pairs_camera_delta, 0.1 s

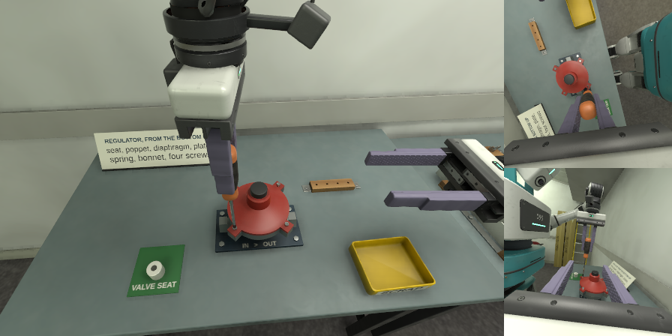R 201 13 335, -100 0 0, 0 -72 70, 70. L -36 11 324, 0 70 72, -7 72 -69, 29. Base. Head 0 46. Camera 490, 0 -70 -72

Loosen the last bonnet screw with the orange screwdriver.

R: position x=+0 y=+0 z=+1 rotation rx=+0.0 ry=+0.0 rz=+0.1 | L: position x=+0 y=+3 z=+1 rotation rx=+0.0 ry=-20.5 rz=-21.1 grip=-29 | base forward=+0 left=+0 turn_left=+0.0 | head pan=-0.1 tilt=+0.0
